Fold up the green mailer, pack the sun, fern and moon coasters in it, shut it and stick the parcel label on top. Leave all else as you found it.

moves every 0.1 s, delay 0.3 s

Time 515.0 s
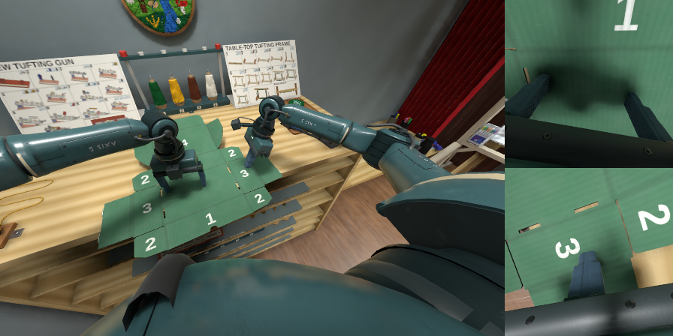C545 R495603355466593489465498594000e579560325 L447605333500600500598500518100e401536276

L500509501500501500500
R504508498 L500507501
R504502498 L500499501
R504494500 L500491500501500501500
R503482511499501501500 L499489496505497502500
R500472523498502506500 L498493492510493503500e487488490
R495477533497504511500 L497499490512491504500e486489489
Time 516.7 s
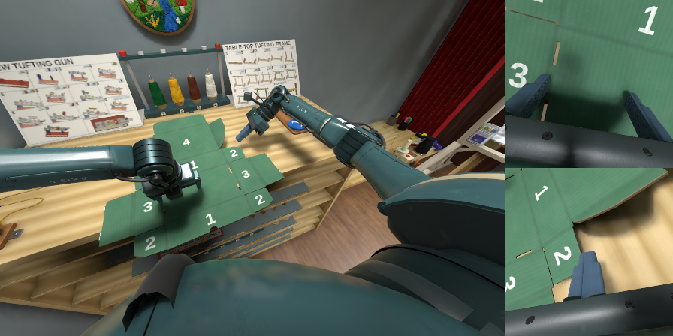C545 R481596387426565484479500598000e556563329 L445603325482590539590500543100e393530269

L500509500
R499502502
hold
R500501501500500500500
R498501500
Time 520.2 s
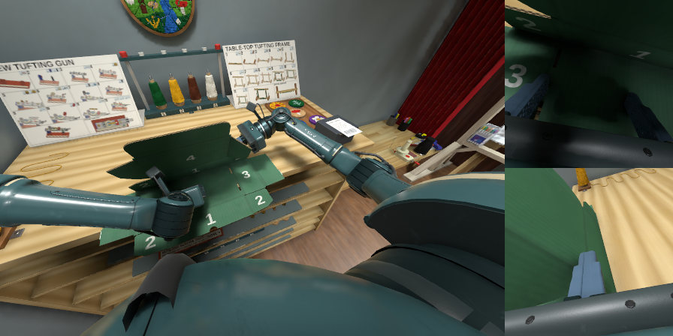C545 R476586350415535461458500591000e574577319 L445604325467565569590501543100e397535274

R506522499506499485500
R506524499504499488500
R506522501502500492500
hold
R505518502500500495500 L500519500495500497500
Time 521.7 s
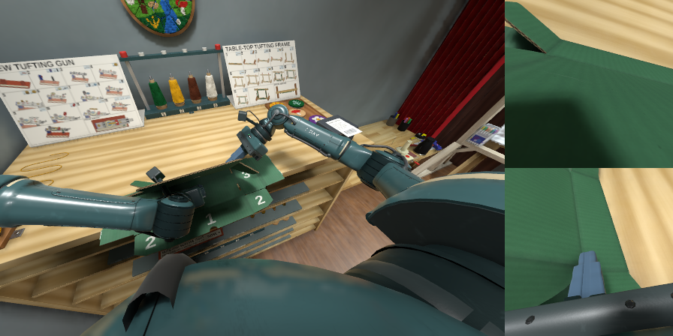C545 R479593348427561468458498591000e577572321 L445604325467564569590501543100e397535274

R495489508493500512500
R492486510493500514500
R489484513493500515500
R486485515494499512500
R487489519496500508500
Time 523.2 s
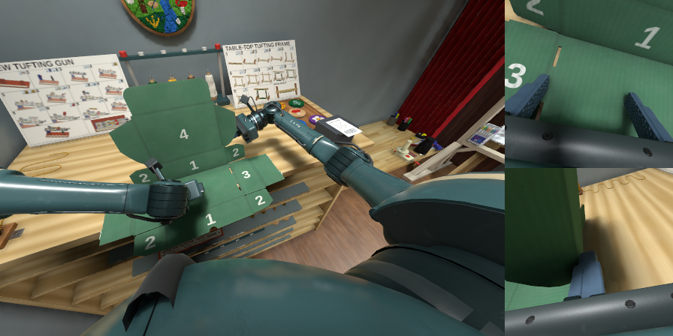C545 R468583366413529459458500591000e556572326 L445604325473578556590500543100e394532271

R527491515500501499500 L501511498491500495500
R527489514499503496500
R525486512497508489500
R524482510495512481500
R522479508495515476500
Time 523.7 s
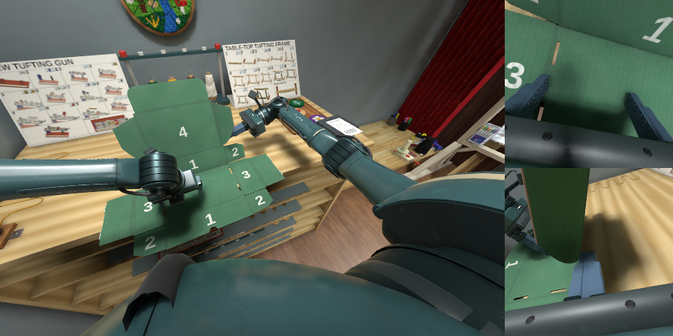C545 R478581373413530460458500591000e558567327 L445604326480589541590500543101e393530269

R519476505495516475500
R516474502494516476500
R514473498494516476535
R508473493494516476500
R502473488494516476500
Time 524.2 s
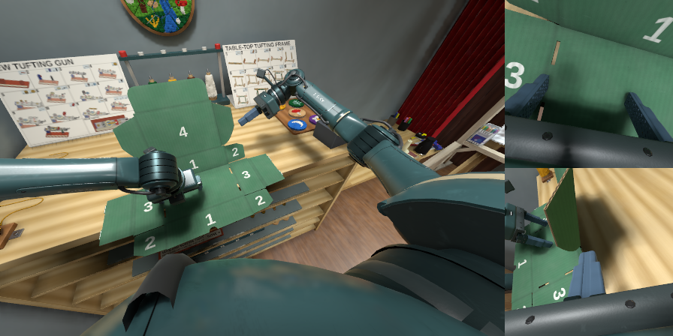C545 R490570377422559478486518597000e572555329 L445604326480589541590500543101e393531270

R495475485494516476500
R490479484494515477500
R486489488496510483500
R485498493498505491500
R490502497
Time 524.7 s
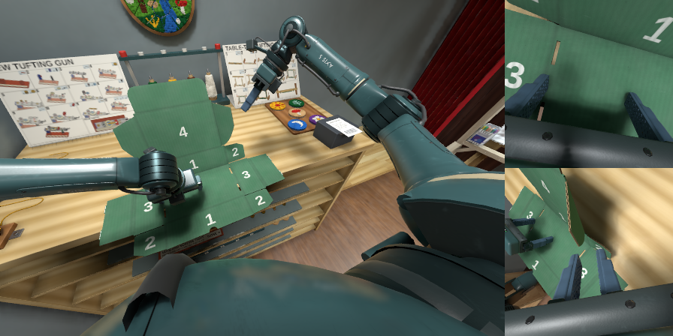C545 R492556372449585490525525593030e569540332 L445604326480589541590500543101e393531270

hold
hold
hold
hold
R494514501499500500496
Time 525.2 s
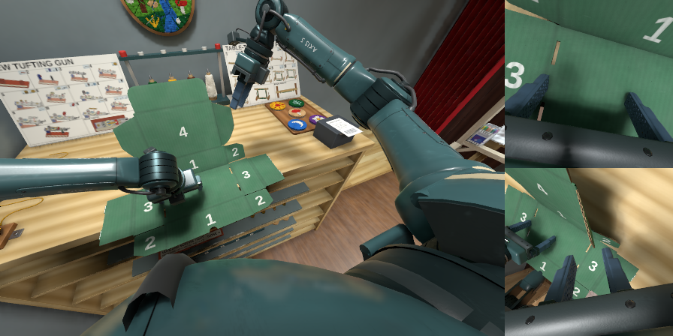C545 R487554368459591492535524591035e564537333 L445604326480589541590500543101e393530269

R488526501498499500500
R486532500498498500496
R487530499498498500500
R489526498498498500496
R491519498
R495511499499500500496
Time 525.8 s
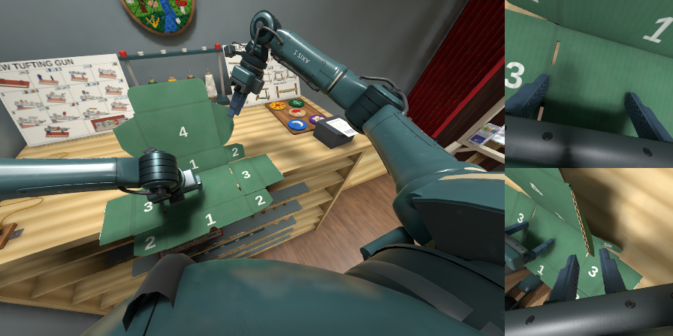C545 R483564368459590489533526591028e561542333 L445604326480589541590500543101e393530269

R498504500500500500500
R500501501500500500496
hold
R500501501500500500496
hold
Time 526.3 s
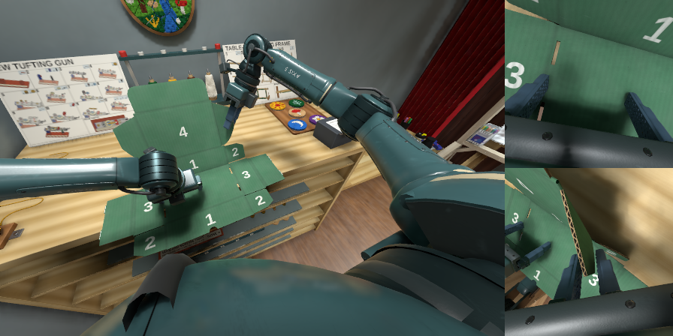C545 R480570367459590487532528591016e560545333 L445604326480589541590500543101e393531269

R499501500500500500497
hold
R500501501500500500497
R500501501
hold
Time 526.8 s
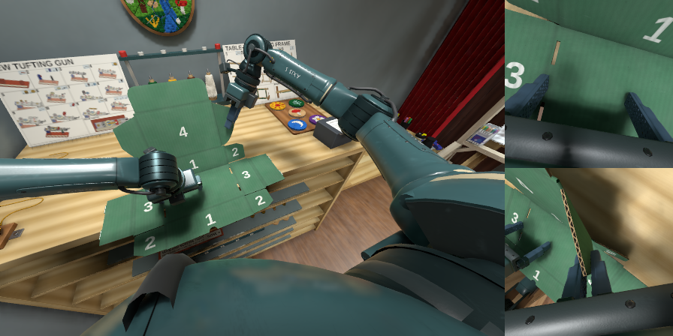C545 R480570367459590487532528591007e560545333 L445604326480589541590500543101e393530269

R499501500499499501500
R501501500501492505500
R503502501502484509500
R504502501503480510500
R503502501504479510500
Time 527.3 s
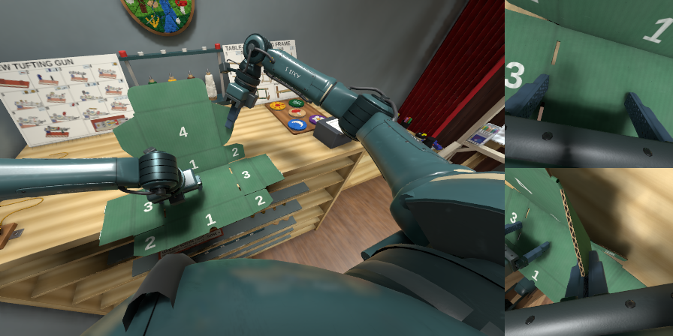C545 R480570368459590487530527592002e561545333 L445604326480589541590500543101e393530269

R502502501505479510500
R502502501505479509500
R501502502505479509500
R500501502505479508500
R499501501506479507500
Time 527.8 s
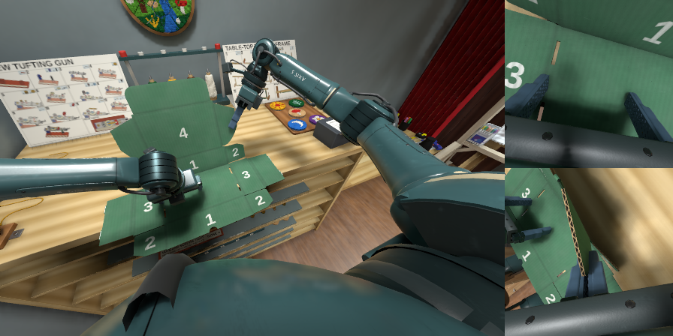C545 R482571368451584477490521597002e561548333 L445604326480589541590500543101e393530269

R499501501507478507500
R498501501507478506500
R497500500507479505500
R497500500508479504500
R496500500508478504500
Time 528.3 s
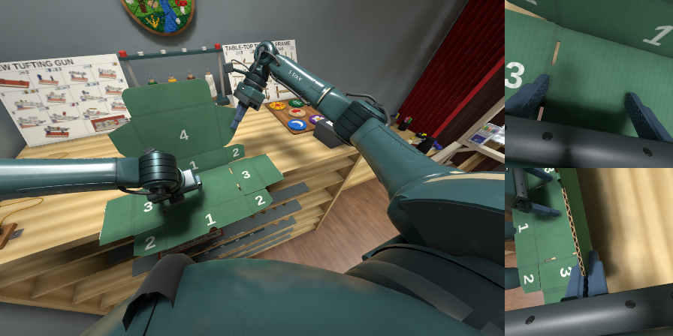C545 R483571368453581466451507587002e556547333 L445604326480589541590500543101e393531269

R495499499508478503500
R496499499508482502500
R499500499503499501500
R502502500497517499500 L501511498
R503502501493527498500
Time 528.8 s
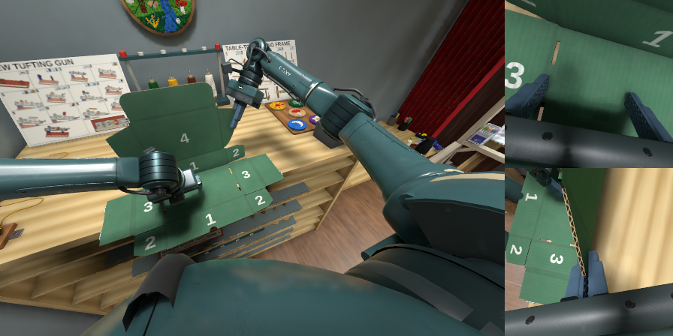C545 R482570368462583460421494561002e548544334 L445604326480589541590500543101e393531269

R503502501491529497500
R502502501491529495500
R501502501492527495528
R498502505495517497500
R496502509
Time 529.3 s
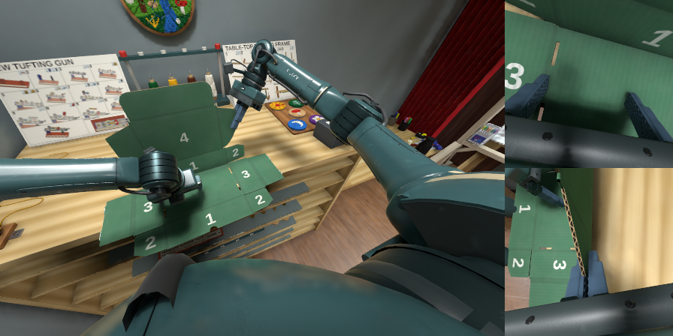C545 R483571367452582468447502585002e559548333 L445604326480589541590500543100e393531269

R496501512
R500499513
R508496514
R516494514
R523493512
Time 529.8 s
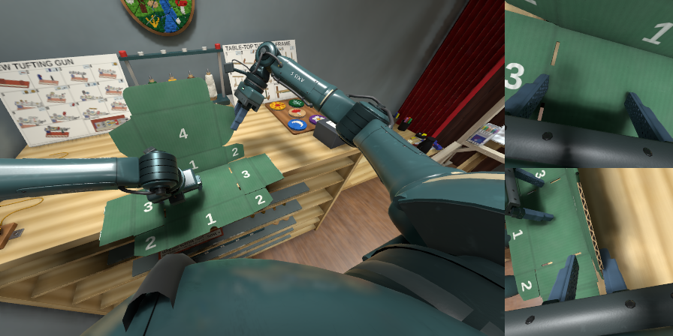C545 R482571371449582473465509593030e558548333 L445604326480589541590500543100e393531269

R524494509
R516496505
hold
hold
hold
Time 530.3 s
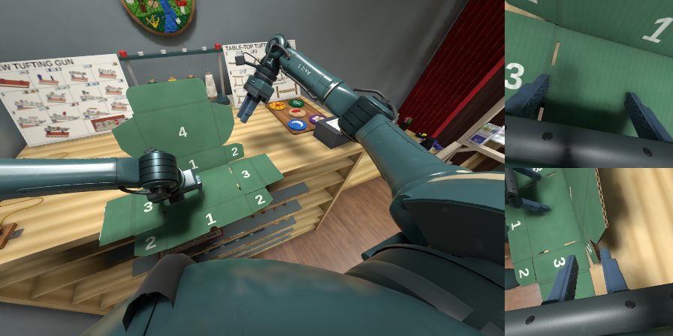C545 R492568376449582473465508593030e562545333 L445604326480589541590500543100e393531269

R510506482502500497500 L501511498493501497500
R520510463504499495540 L501511498489501494500
R523514451507499492540 L501512498487501493500
R518516448509498489540 L501512498487500494500
R510518446510498486540 L501512498487500494500
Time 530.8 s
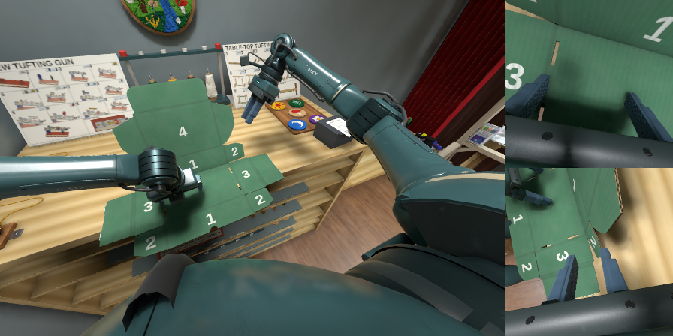C545 R496569369452584476465507593030e571548330 L445604326483592536590500543100e393530269

R504519446510498486540 L501512498487501493500
R499520445510498486540 L501511498487501493500
R496521446510498486540 L501511498487501494500
R489523449510497486540 L501511498487501494500
R482524453510497487540 L501511498488500494500
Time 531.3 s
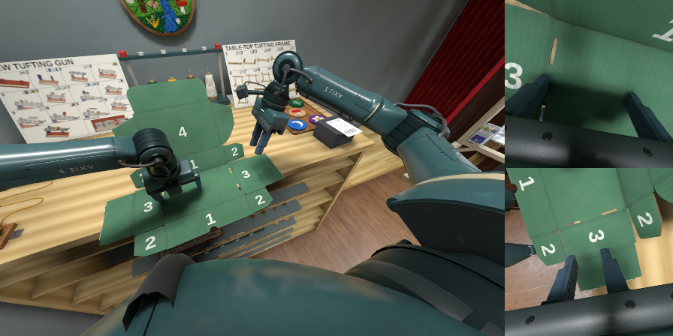C545 R501579341473596492463497593040e584549325 L445605326493598516590500543100e393532270

R480522463509498489532 L501511498492500496500
R481518474507499491500e462500512
R488510487
R495504496
hold
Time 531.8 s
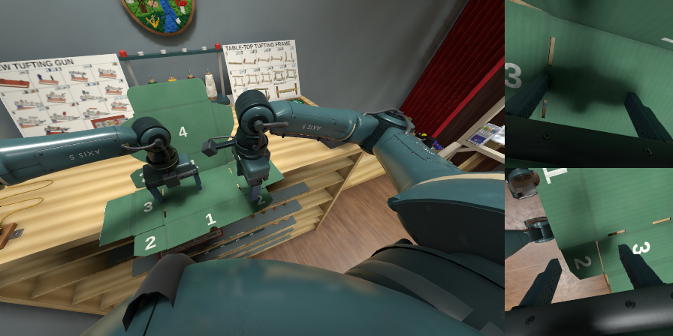C545 R492590318495599510458489590089e568551331 L445605326500600501590500543100e395534272

hold
R500511498507500502500 L501513499
R500522495514500505500 L501516499
R500526493517500508500
R500525495516500508500
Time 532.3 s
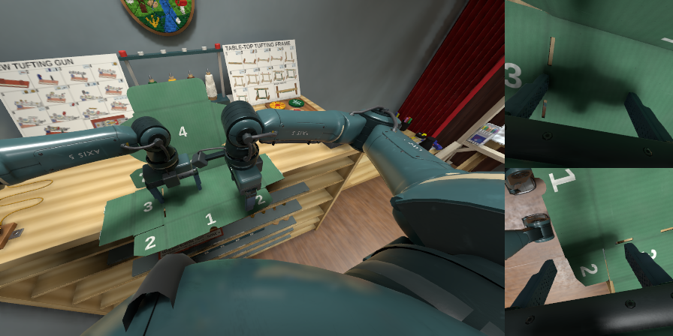C545 R492592317494599513458485590090e566552331 L445605326500600501590500543100e395534272

R500524498510500505500
R498522502
R495515510
R493505515
R494494513
